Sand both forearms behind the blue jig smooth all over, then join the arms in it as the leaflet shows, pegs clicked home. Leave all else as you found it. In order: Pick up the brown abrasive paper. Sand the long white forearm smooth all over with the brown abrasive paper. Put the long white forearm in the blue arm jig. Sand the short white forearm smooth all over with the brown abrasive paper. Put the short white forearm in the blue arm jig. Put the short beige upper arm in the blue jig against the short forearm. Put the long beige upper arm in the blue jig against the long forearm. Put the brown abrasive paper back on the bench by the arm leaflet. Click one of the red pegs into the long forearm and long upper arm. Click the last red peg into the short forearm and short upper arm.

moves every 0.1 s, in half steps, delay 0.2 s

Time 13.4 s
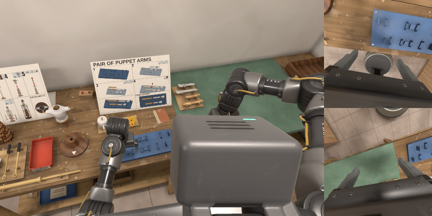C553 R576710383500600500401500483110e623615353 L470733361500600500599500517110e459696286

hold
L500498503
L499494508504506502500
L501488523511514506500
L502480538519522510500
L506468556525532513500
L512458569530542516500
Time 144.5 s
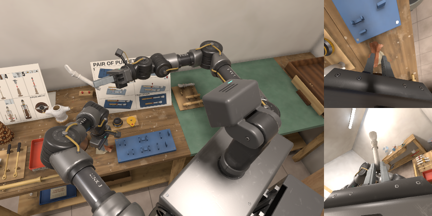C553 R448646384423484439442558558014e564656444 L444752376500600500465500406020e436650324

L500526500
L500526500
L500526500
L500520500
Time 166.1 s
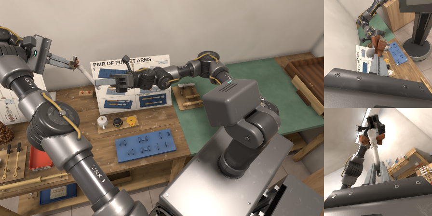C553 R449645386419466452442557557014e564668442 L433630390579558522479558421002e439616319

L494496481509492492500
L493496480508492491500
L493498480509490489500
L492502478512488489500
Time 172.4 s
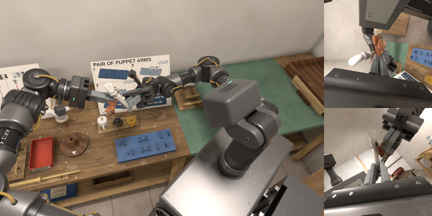C553 R480644360468453418411544510014e566674441 L471637361595532505468594508002e417618281

L504500480
L504500480
L502496511501500502500
L503496519
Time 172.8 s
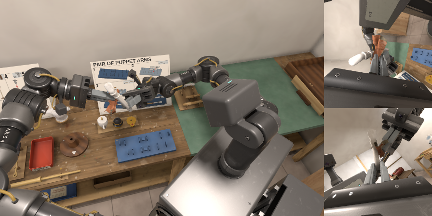C553 R480644361468452418411544510014e566674441 L472637360595532505468594507002e417617279

L503500495
L504502483
L504498505
hold
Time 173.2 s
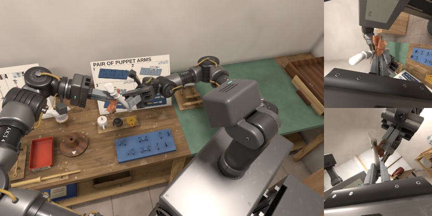C553 R481644361468452418411544510014e566674441 L472637360594532505467594508002e417617279

R498502501499500498500 L503502495
hold
R499500498 L504498507
L502496514
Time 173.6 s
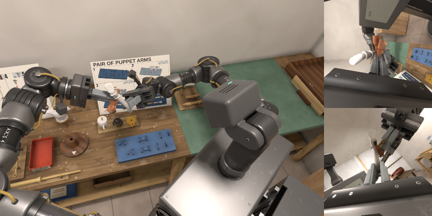C553 R481644361468452418411544509014e566675441 L473637360594532505467594508002e417617279

L503500492
hold
L502498509
L503496516
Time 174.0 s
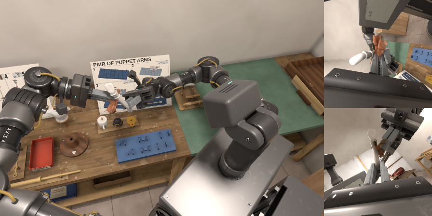C553 R481644361468452418410544509014e566675441 L473637360594532505467594508002e417617279

L503500492
L504502483
L502498509
L503498516
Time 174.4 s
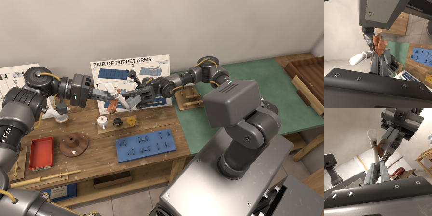C553 R481644361468452418410544509014e566675441 L473637360594532505467594508002e417617279

L505502493
L505502485
L502498509
L503496521
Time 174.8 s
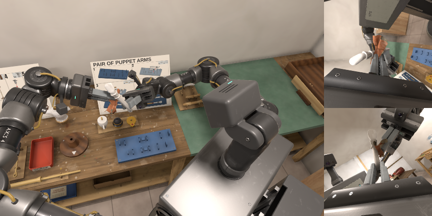C553 R481644361468452418410544509014e566675441 L473637360594532505467594508002e417617279

L504500510
L505502493
hold
hold
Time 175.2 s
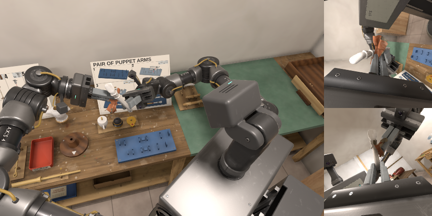C553 R481644361468452418410544509014e566675441 L473637362594532505467594508002e418617281

hold
L504500502
hold
L504500507
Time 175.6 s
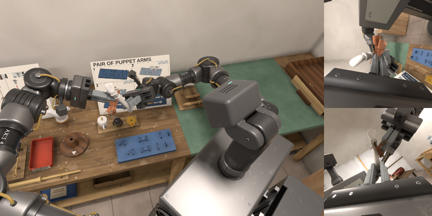C553 R481644360468452418410544509014e566675441 L473636360594532505467594508002e418617280

L502498509
L503500492
L504502478
L503500495
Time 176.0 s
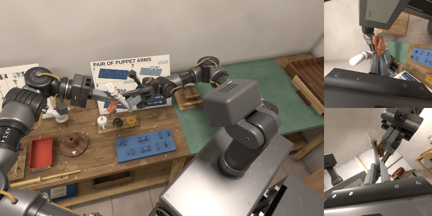C553 R481644360468452418410544509014e566675441 L473636362594532505467594508002e418617281

L503496521
L504498510
L505504485
L503502492
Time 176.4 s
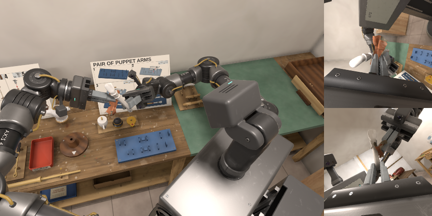C553 R481644360468452418410544509014e566675441 L472636362594532505467594508002e418617281

L502496514
L504498507
L505502485
L503502495
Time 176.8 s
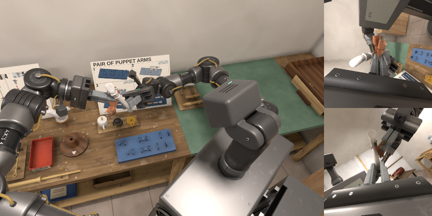C553 R480644360468452418410544509014e566675441 L472636361594532505467594508002e418617281

L502496517
L504498507
L504502483
L505502493
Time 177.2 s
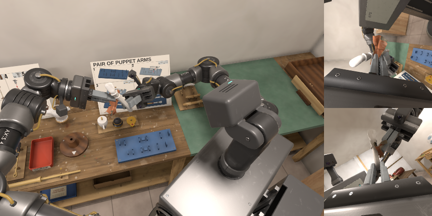C553 R481644360468452418410544509014e566675441 L472636362594532505467594508002e418617282

L503496516
L504498507
L504502483
L505502493
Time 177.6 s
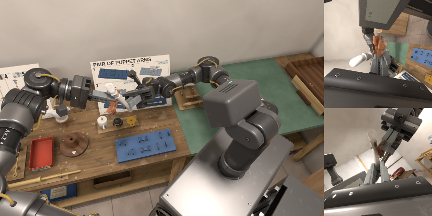C553 R481644360468452418410543509014e566675441 L473636361594532505467594508002e418617281

L502496517
L504498507
L505502485
L505502493
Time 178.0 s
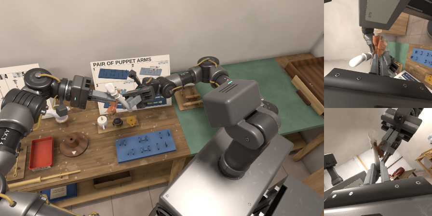C553 R481644360468452418410543509014e566675441 L473636361594532505467594508002e418617281

L503496519
L503498519
L503502500
L504502489
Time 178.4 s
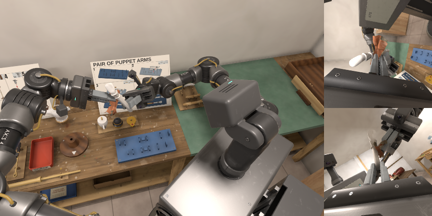C553 R481644360468452418410543509014e566675441 L473636362594532505467594508002e418617282

hold
L503498495
hold
hold
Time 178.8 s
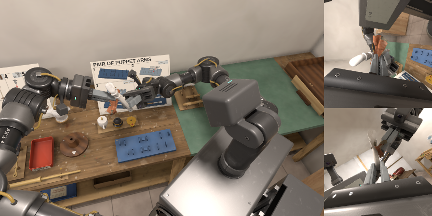C553 R481644360468452418410544509014e566675441 L473636360594532505467594508002e418617280

hold
hold
hold
hold
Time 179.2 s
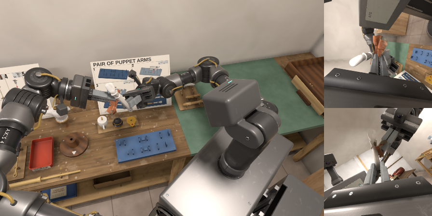C553 R481644361468452418410543509014e566675441 L473636361594532505467594508002e418617280

hold
hold
hold
hold
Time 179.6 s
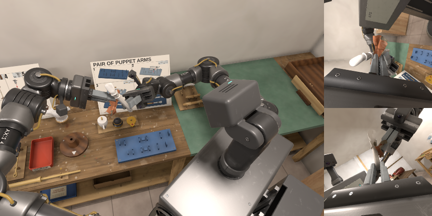C553 R481644360468452418410544509014e566675441 L473636361594532505467594508002e418617280

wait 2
L504500505
L504498510
L504498505
L504500483
L504502480
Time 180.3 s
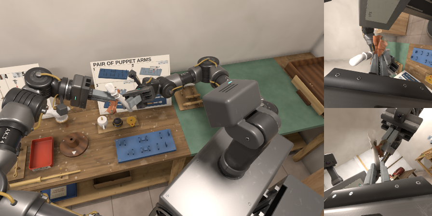C553 R481644360468452418410543509014e566675441 L473636362594532505467594508002e418617281

L504498507
L503496521
L504500499
L505502485
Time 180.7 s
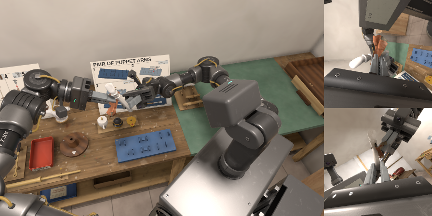C553 R481644360468452418410543509014e566675441 L473636360594532505467594508002e418617281

L503498503
L502496514
L505500496
L505504485
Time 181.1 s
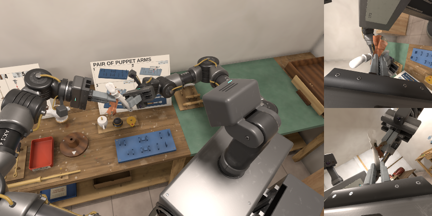C553 R481644360468452418410543509014e566675441 L473636361594532505467594508002e418617281

L504500505
L503496516
L505500496
L505502485
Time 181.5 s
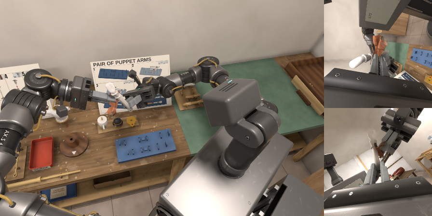C553 R481644360468452418410543509014e566675441 L473636361594532505467594508002e418617281

L502498506
L502496517
L505500496
L505502485
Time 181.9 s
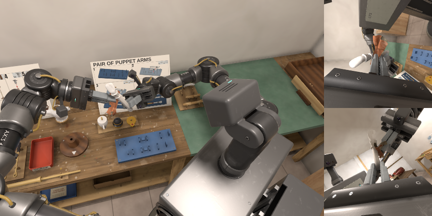C553 R481644360468452418410543509014e566675441 L473636361594532505467594508002e418617281

L504500505
L503498516
L505500496
L505502485
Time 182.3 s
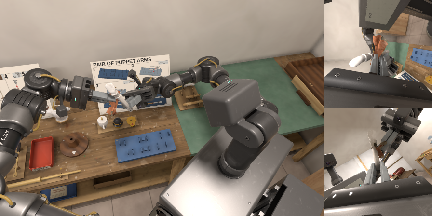C553 R481644360468452418410543509014e566675441 L473636361594532505467594508002e418617281

L504498505
L502496514
L503500495
L505504485
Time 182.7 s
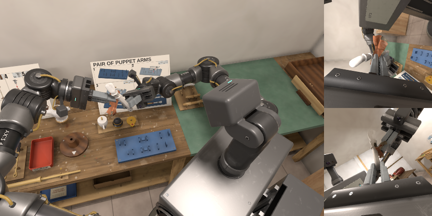C553 R481644360468452418410543509014e566675441 L473636361594532505467594508002e418617281

L504500505
L503496521
L503498513
L505502496
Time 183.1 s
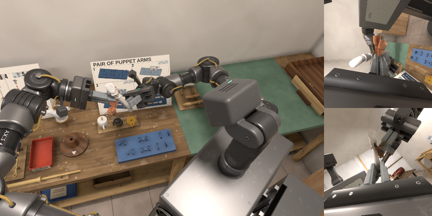C553 R481644360469452418410543509014e566675441 L473636361594532505467594508002e418617281

L504502489
hold
hold
hold
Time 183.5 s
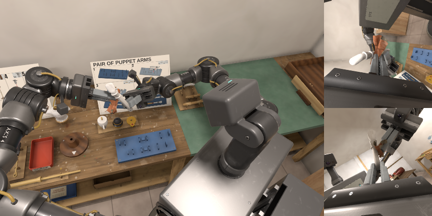C553 R481644360468452418410543509014e566675441 L473636361594532505467594508002e417617280

hold
hold
hold
hold
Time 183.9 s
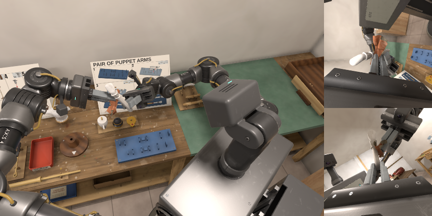C553 R481644361468452418410544509014e566675441 L473636361594532505467594508002e417617280

hold
hold
hold
hold
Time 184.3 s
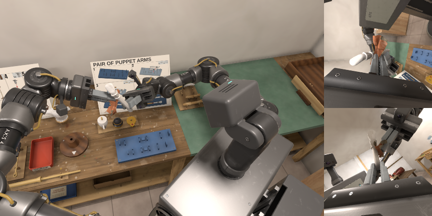C553 R481644360468452418410544509014e566675441 L473636361595532505467594508002e417617280

hold
hold
hold
hold
hold
L504500499
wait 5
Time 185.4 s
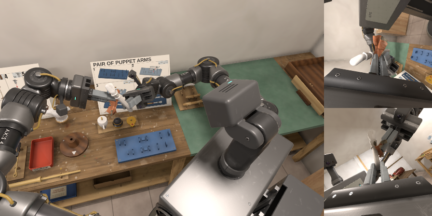C553 R481644360469452418410543509014e566675441 L473636361595532505467594508002e417617280

hold
hold
hold
hold
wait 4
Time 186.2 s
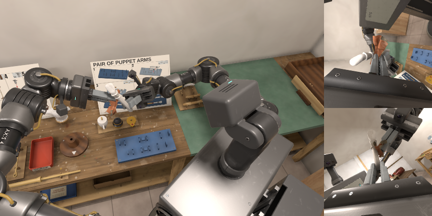C553 R481644360468452418410543509014e566675441 L473636360595532505467594508002e417617280

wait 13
L493506501
L483510502
L473502500
L469488498
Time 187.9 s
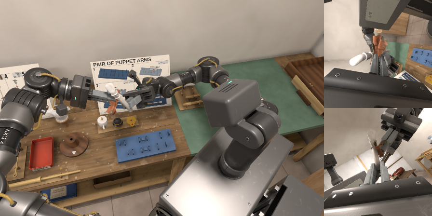C553 R480644360468452418411544509014e566675441 L472637361594532505467594508002e417618280

L466470498
L468456496
L475454495
L488460495
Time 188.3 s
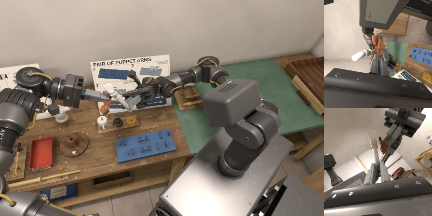C553 R480644360468452418411544509014e566675441 L466634360594532505467594508002e417618280

L500476497
L510488499
hold
hold
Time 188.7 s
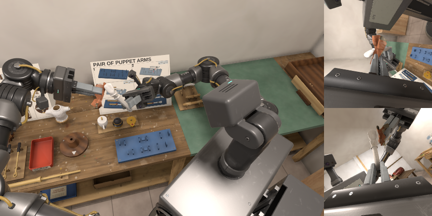C553 R480644360468452418411544509014e566675441 L464627360594532505467594508002e418617280

hold
hold
L504502502500500497500
L507502502
L510502502500500497500
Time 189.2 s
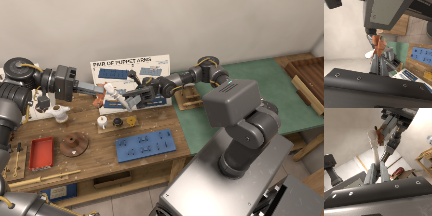C553 R480644360468452418411544509014e566675441 L465627360595532505468594508002e418617280

hold
L504502499
hold
hold
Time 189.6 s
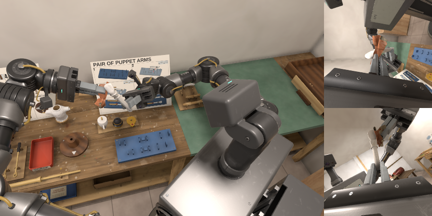C553 R480644360468452418411544509014e566675441 L466627360595531505469595508002e417618280

hold
L501500502
L506504500
L507506502
L498494501
L490482501
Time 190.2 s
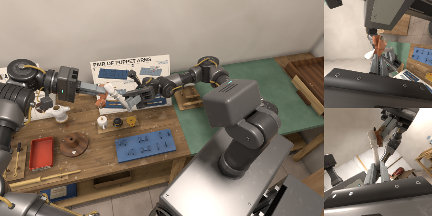C553 R480644360468452418411544509014e566675441 L467628360595531505469595508002e417618280

L500494500
L516514500
L508506501
L493486498
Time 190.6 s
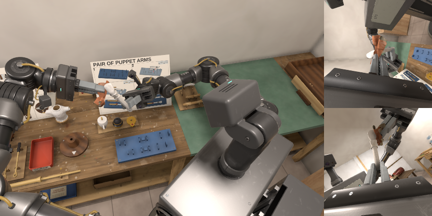C553 R480644360468452418411544509014e566675441 L466627360595531505469595508002e417618280

L497492500
L514512501
L506506500
L492488499
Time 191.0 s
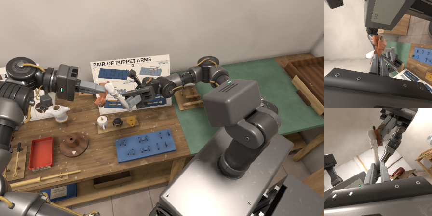C553 R481644360468452418410543509014e566675441 L466627360595531505469595508002e417618280

L497492500
L514512501
L508506501
L493488498
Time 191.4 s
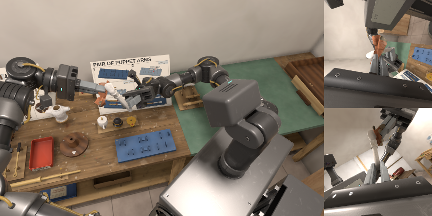C553 R481644360468452418410543509014e566675441 L466627360595531505469595508002e417618280

L497494500
L513512499
L507506499
L492488499
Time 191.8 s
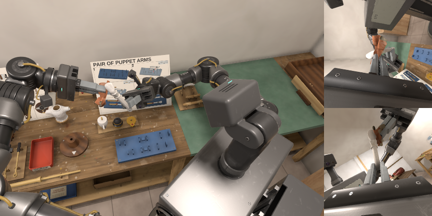C553 R481644360468452418410543509014e566675441 L467627360595531505469595508002e417618280

L497494500
L514512501
L507506499
L492488499
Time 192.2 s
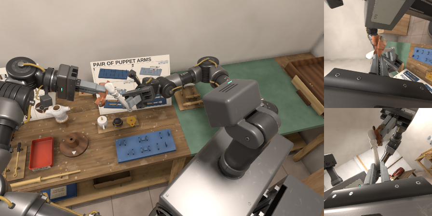C553 R481644360468452418410543509014e566675441 L467627360595531505469595508002e417617280

L497492500
L514512501
L513514497
L500502494
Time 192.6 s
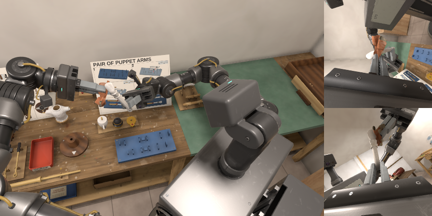C553 R481644360468452418410543509014e566675441 L467627360595531505469595508002e417617280

L495494494
hold
hold
L500498500
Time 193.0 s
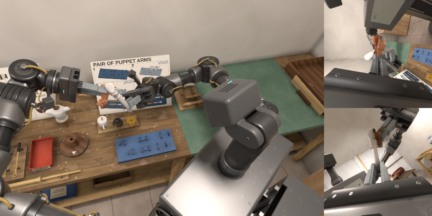C553 R480644360468452418410544509014e565675441 L467627360595531505469595508002e417617279

hold
hold
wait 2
L503500500
L507504502
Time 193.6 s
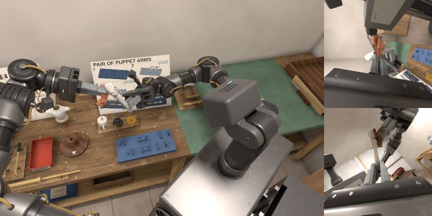C553 R480644360468452418411544509014e565675441 L467627360595531505469595508002e417617279

L503500503
L491488502
L494488502
L510506502
hold
